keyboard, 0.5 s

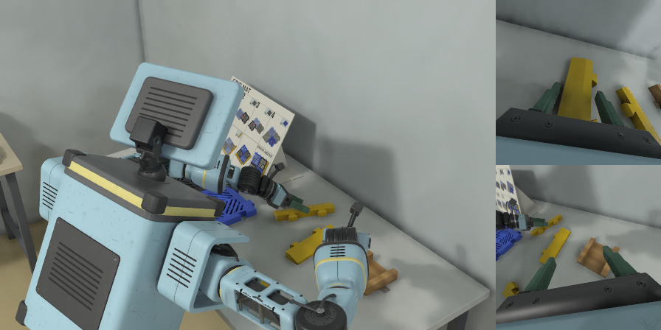R 241 992 1274, 22 57 79, 96 0 -27, 88. L 152 1151 1661, 84 54 6, 21 -22 -95, 66. Base. Camera 1978, -1 51 86, 100 3 0

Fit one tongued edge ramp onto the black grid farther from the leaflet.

L> d2 f3
